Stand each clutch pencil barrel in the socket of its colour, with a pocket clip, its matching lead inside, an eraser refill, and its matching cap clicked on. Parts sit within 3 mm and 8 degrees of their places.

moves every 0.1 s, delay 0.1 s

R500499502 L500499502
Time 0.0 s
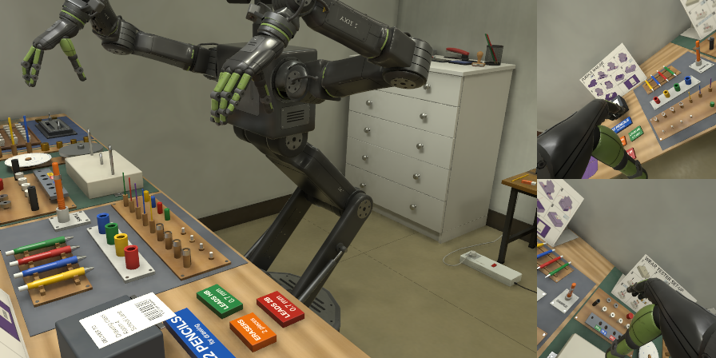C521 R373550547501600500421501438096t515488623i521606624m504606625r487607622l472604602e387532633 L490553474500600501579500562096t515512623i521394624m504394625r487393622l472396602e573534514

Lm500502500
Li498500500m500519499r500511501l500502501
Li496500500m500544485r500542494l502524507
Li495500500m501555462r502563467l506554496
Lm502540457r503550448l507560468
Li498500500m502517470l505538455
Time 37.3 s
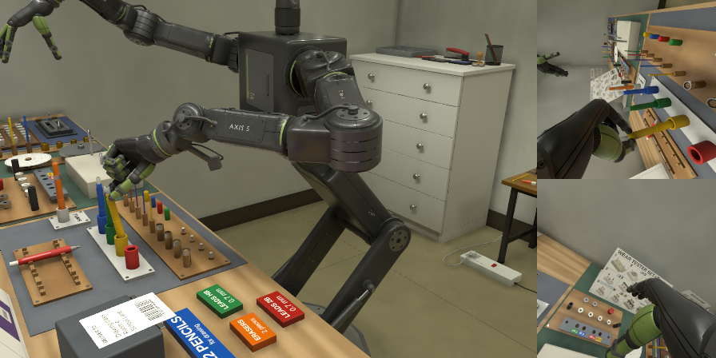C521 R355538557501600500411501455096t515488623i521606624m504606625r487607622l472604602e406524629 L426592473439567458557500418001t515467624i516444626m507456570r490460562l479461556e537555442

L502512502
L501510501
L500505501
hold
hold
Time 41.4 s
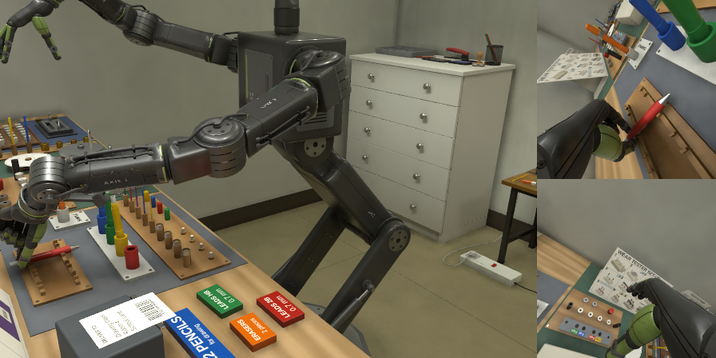C521 R355538557501600500411501455096t515488623i521606624m504606625r487607622l472604602e406524629 L382622459469593479557500418002t515467625i516443627m506456574r490460566l478461559e480565464

Lt500496498i500505498m500500498r500500499l500500499
Lm501500497r500500498l500500498
Lr500500497l501500497
Lm500500497
L502497501
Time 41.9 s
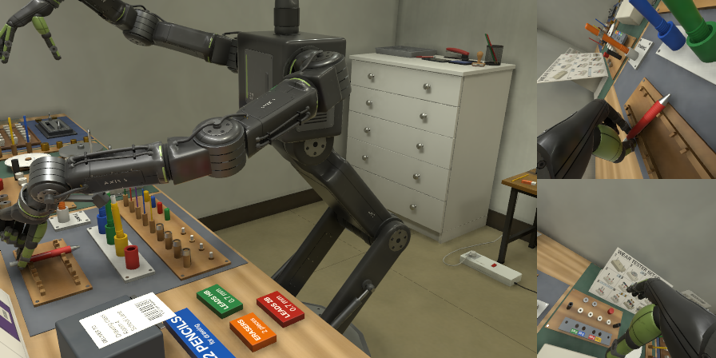C521 R355538557501600500411501455096t515488623i521606624m504606625r487607622l472604602e406524629 L382622459469593479557500418002t515467624i516444626m507456571r490460563l479461557e480565464

L502493501r500499499
L502487501
L505478503
L509470505e511486486
L512461506e513480483
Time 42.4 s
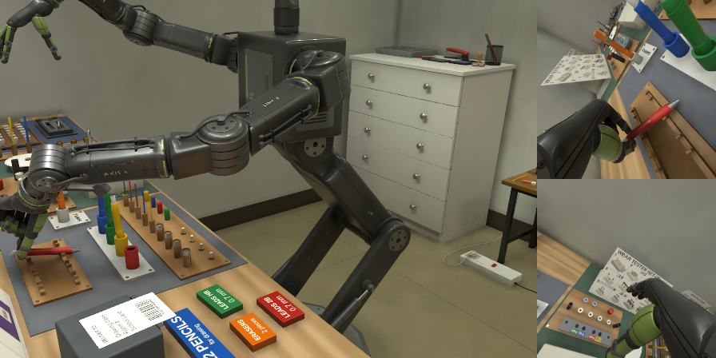C521 R355538557501600500411501455096t515488623i521606624m504606625r487607622l472604602e406524629 L383615460469593479557500418002t515467624i516444626m506456570r490459562l479461556e482563462

L513454507e512479485
L513450506e510478488
L513452502500500501500e511478489
L519467492496500506500
L526483484492500511500
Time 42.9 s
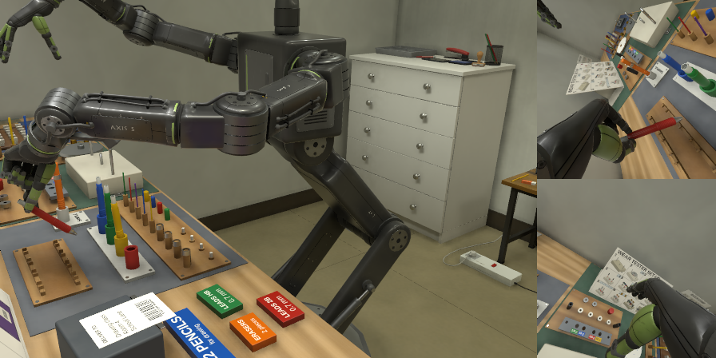C521 R355538557501600500411501455096t515488623i521606624m504606625r487607622l472604602e406524629 L389591462467592478557501418002t515467624i516445626m506456570r490459562l479461556e490552454

L532492478491500513500
L534493477491500514500
L534495478490500515500
L533495481490500514500
L534496490492500511500
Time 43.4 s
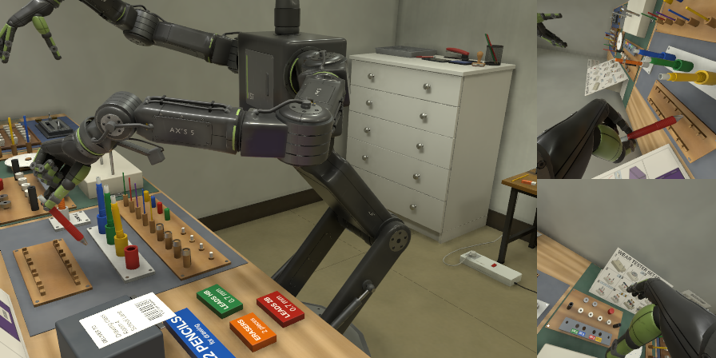C521 R355538556501600500411501455096t515488623i521606624m504606625r487607622l472604602e406525629 L405587450445575463557500418002t515467624i516445626m506456570r490459562l479461556e516553443

L535496500495500508500
L534498510
L532498516499500501500
L524499515
L514499510
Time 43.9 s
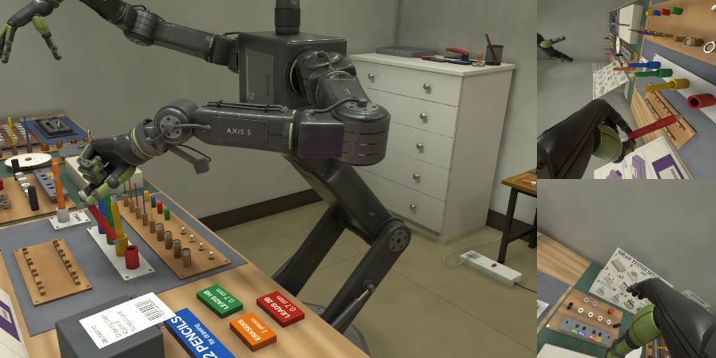C521 R355538556501600500411501455096t515488623i521606624m504606625r487607622l472604602e406525629 L423585452438566458557500418002t515467624i516445626m506456570r490459562l479461556e538552442

L507499506
hold
hold
hold
hold
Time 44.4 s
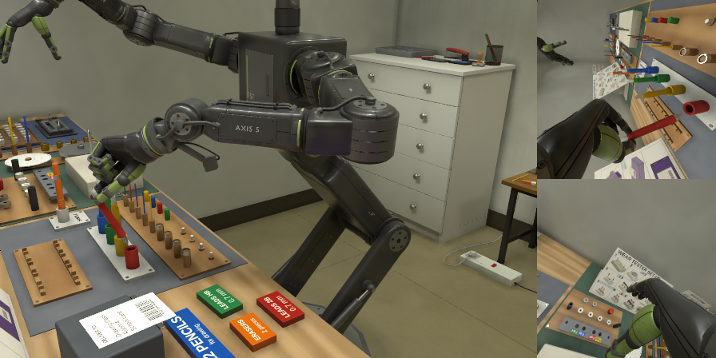C521 R355538556501600500411501455096t515488623i521606624m504606625r487607622l472604602e406525628 L425586454439567458557500418002t515467624i516445626m506456570r490459562l479461556e542551442

hold
hold
hold
L500499501
hold
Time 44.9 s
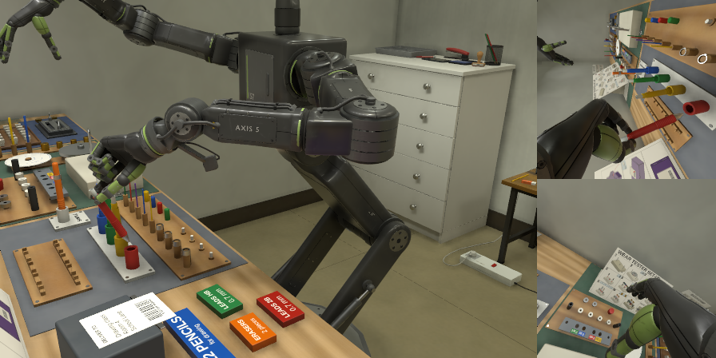C521 R355538556501600500411501455096t515488623i521606624m504606625r487607622l472604602e406525629 L425586454439567458557500418002t515467624i516445626m506456570r490459562l479461556e541551442

hold
L503503505
L504508508
L504513508e501500500
L505514506
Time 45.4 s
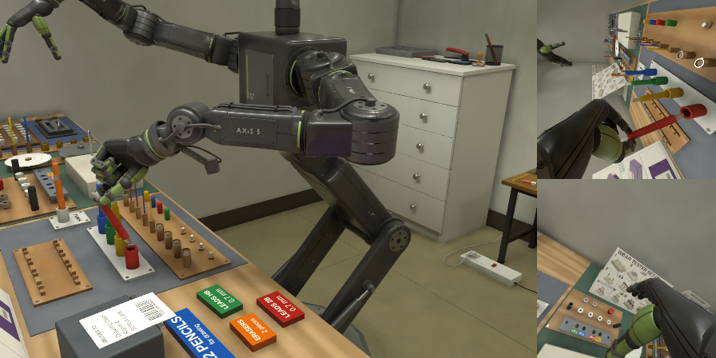C521 R355538556501600500411501455096t515488623i521606624m504606625r487607622l472604602e406525629 L426588456439567458557500418002t515467624i516445626m506456570r490459562l479461556e542552442

L511508508t501496499i500503499m500500499r500500499l500499499
L519503511
L521501512
L519503511
L512507507
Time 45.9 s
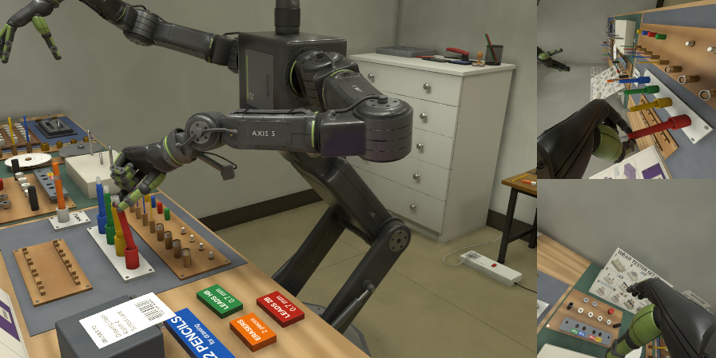C521 R355538556501600500411501455096t515488623i521606624m504606625r487607622l472604602e406525628 L433592461438567458557501418002t515467624i516444626m506456569r490459561l479460555e548551443

L504510503
L501511501
L500509501
L501505501
L501501501
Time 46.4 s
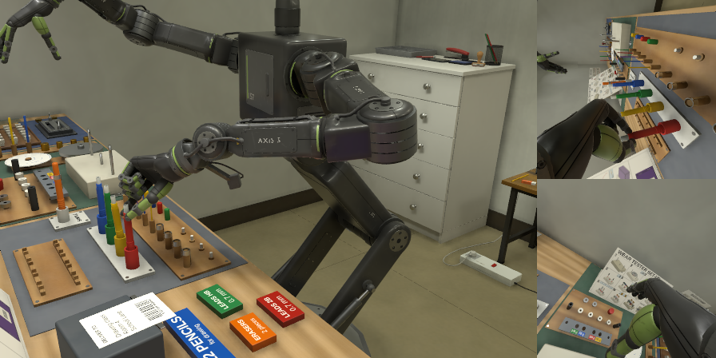C521 R355538556501600500411501455096t515488623i521606624m504606625r487607622l472604602e406525628 L435597462438567458557501418002t515467624i516444626m506456569r490459561l479460555e550551443

hold
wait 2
Lt501498500i500502500
L500497500t501500500i500501500
L501493501t500502500i500498500
L501487501t500504500i500496500
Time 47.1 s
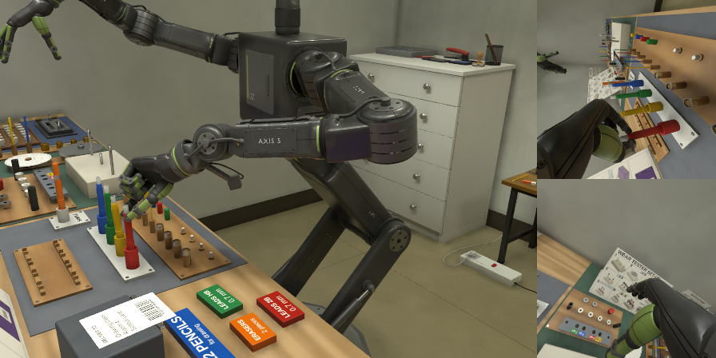C521 R355538556501600500411501455096t515488623i521606624m504606625r487607622l472604602e406525628 L435597462439567458557501418002t515467624i516444626m506456569r490459561l479460555e550551443

L502477504t500508500i499488499m500500501r500500501l500500501
L502472507501499499500t500506500i499490499m500500502r500500502l500500502
L502482510506494496500t500502500m500500502r500501503
L502497512510490493500m500500502r500500502l500500502
L502507514512489491500m500500502r500500502
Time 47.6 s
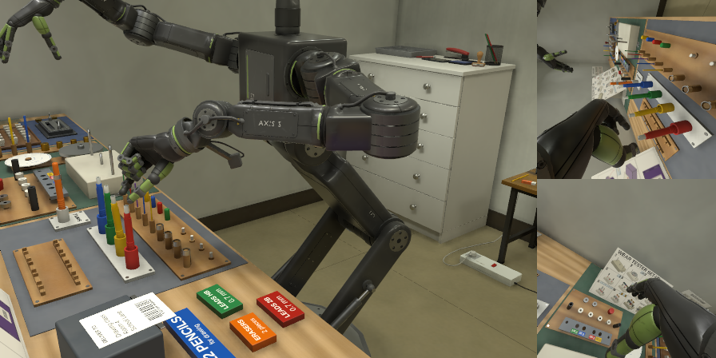C521 R355538556501600500411501455096t515488623i521606624m504606625r487607622l472604602e406525628 L436588464442570458560502420015t515475624i515433625m506456571r490460563l478460557e550550443

L502510515512489491500m500500502r500500502
L503511516512489491500m500500502l500501501
L504511517512489492500m500500502
L504511516512488492500
L503511516512488491500l501500501
